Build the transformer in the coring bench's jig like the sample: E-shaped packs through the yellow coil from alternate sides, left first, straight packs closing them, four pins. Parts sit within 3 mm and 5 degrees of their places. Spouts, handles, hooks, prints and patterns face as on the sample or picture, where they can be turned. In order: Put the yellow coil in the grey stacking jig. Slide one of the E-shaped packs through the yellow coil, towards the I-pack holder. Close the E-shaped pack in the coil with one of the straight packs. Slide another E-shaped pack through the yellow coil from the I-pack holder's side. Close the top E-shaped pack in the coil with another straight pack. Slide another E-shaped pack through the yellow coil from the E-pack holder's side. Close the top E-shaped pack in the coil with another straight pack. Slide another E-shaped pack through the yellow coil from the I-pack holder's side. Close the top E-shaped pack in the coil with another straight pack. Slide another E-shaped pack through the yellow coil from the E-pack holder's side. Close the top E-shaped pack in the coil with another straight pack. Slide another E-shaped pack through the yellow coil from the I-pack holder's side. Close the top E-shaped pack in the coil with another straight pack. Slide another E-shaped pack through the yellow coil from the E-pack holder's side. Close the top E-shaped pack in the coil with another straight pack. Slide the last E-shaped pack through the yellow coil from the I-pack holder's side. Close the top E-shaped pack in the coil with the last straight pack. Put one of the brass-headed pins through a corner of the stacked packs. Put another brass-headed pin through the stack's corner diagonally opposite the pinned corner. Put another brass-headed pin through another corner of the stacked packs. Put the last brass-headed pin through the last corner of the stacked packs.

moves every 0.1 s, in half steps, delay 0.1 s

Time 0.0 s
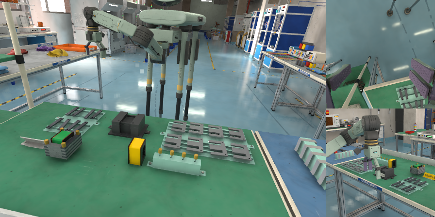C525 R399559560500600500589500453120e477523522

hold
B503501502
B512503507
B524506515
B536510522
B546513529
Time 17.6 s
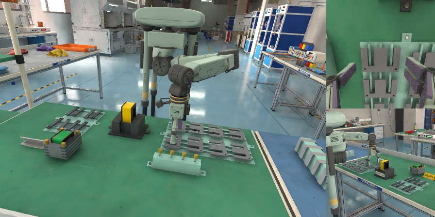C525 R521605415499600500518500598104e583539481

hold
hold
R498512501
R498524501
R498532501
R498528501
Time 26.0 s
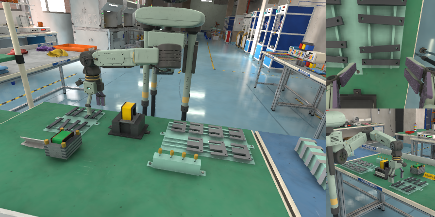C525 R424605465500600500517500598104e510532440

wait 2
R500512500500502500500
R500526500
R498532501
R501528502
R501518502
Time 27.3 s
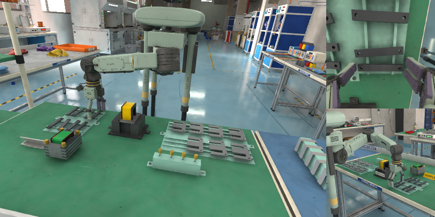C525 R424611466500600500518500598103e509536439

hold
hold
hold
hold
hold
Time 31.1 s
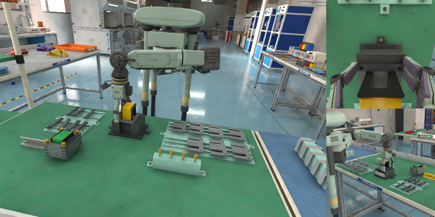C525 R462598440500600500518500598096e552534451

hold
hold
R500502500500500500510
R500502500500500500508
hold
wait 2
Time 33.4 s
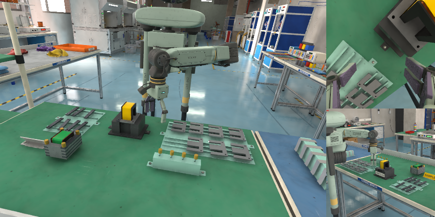C525 R502595436499600500431499572104e581529482

R535506514500404500500e520510532
R534508513500406500500e518498536
R535508514500404500500e513488540
R533508516502406499500e519508533
R533508516502406499500e520508535
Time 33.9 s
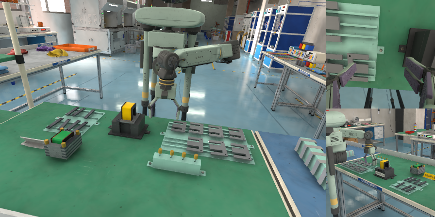C525 R512597440500600500401500485104e586530492

R535508514500406500500
R534508513500406500500e513496540
R533510516500406500500e516512536
R535512514500406500500e512504538
R538514515500412500500e509490543
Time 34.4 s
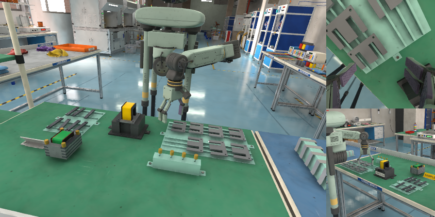C525 R520599443500600500439500421104e590531502

R542518514500420500500e507490544
R534522510500452500500e506498533
R523522505502480499500
R514514502
R507506500500500500500
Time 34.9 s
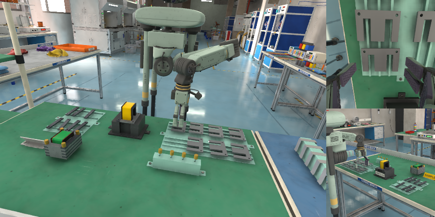C525 R528605446500600500482500402104e591530509

hold
hold
hold
R500514500
R500526500
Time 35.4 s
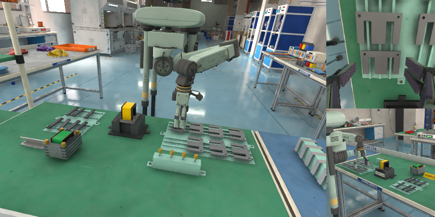C525 R529607446500600500482500402104e592531509

R499530498
R499528498
R500518500
R500508500
hold
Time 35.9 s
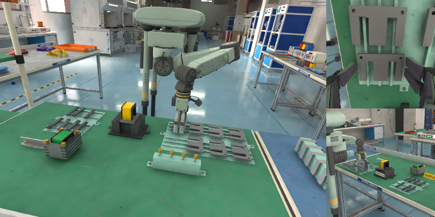C525 R529611446500600500482500402104e592533508

hold
R500500500500500500482
hold
hold
hold
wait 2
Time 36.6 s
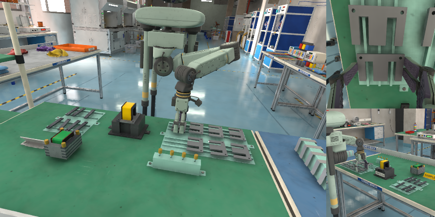C525 R529611446500600500482500402096e592533508

hold
hold
hold
hold
R500488500
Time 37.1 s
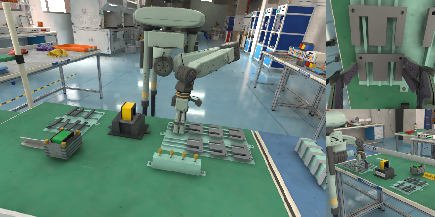C525 R529611446500600500482500402096e592533508

R497470500500504500500
R487446495500514500500
R473430493500530500500
R452430488500556500500
R437440484500580500500e482500437
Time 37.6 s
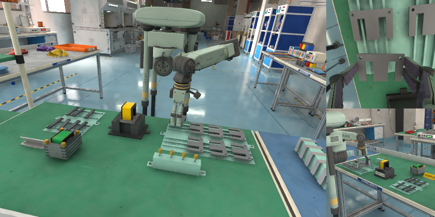C525 R523598444500600500461500408096e590528505

R430450481500594500500e478508425
R433454482500594500500e477510426
R434454483500594500500
R434456483500592500500
R430460484500594500500
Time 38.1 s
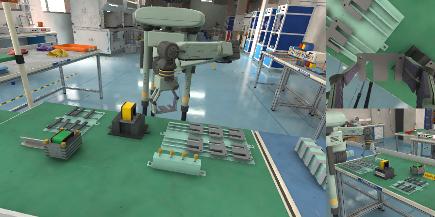C525 R505586440500600500405500469096e583530486

R425464487500596500500
R424468493500596500500
R422474497501594502500
R420482501501594502500
R419488504500594500500e439522428
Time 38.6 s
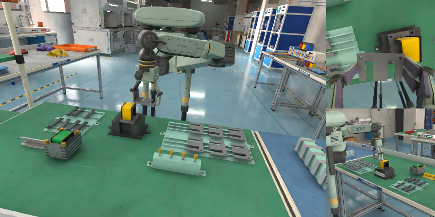C525 R483578438500600501420500560096e569532466

R419494506498594501500e435522433
R418498509498594501500e435494450
R418500509500594500500e434486456
R417498510500592500500e426500452
R408500512501584502500
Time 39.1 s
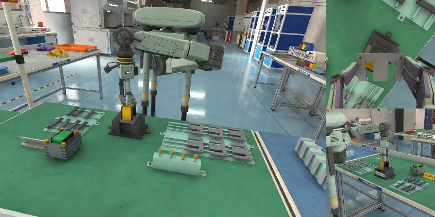C525 R463577440501600500484500599096e551533451

R402506511500570503500
R419526511498542501500
R444548508
R480568502
R506576498501500502500
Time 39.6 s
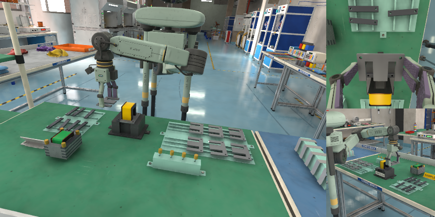C525 R446587443501600500518500598096e535538443

R524558495
R528534495
R524512495
R512502499
hold
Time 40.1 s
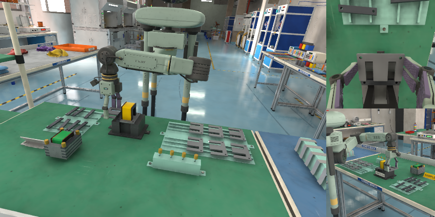C525 R451596442500600500518500598096e541543444

hold
hold
R509500499
R518502497
R527504496
R533502494
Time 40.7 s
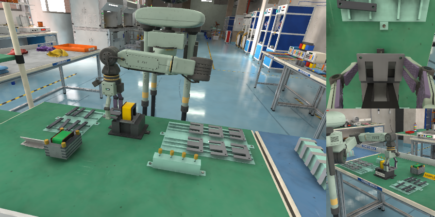C525 R454596441500600500518500598096e544544445

R537500493
R541498493
R541500493
R539500492
R530500494
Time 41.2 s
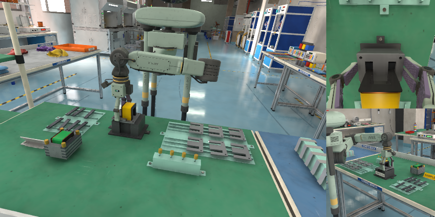C525 R464597439500600500518500598096e554545450

R522498497
R513500498
R507500500
R503500500
R502500499
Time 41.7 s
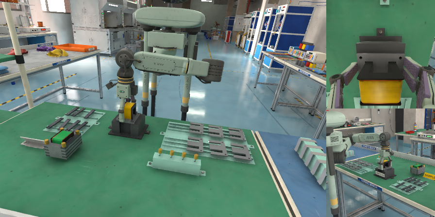C525 R468597439500600500518500598096e557546451

hold
hold
hold
R500502500500500500510
R500502500500500500508
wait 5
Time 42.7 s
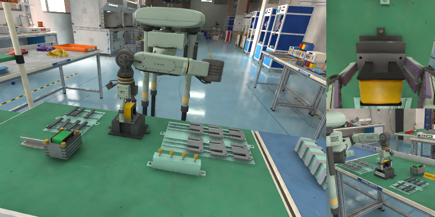C525 R468597438500600500518500598104e557546451

hold
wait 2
R498486501
R494476502
R475474506
R450482509
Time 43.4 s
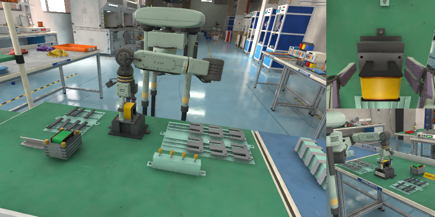C525 R466593439500600500518500598104e555544451

R421490510
R400500508500502500500
R390512497500504500500
R390520487498506501500
R391526475498508501500e396516468
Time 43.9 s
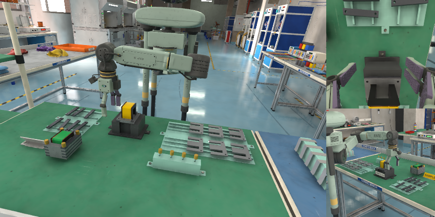C525 R444594440501600500520499598104e531541441

R396528468498508501500
R407534470
R419536476500504503500
R445534485
R473526493
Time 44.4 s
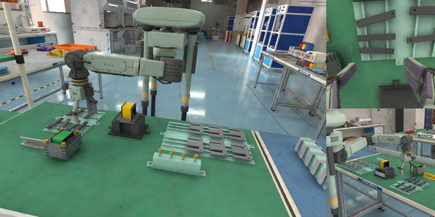C525 R419602434500600501525499597104e509546437

R489516495
R496508498
hold
hold
hold
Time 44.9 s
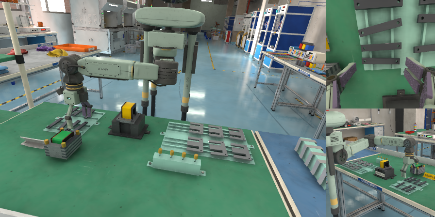C525 R417605433500600500525500597104e508547436

R501514502
R501526502
R500532500
R498528501
R498518501
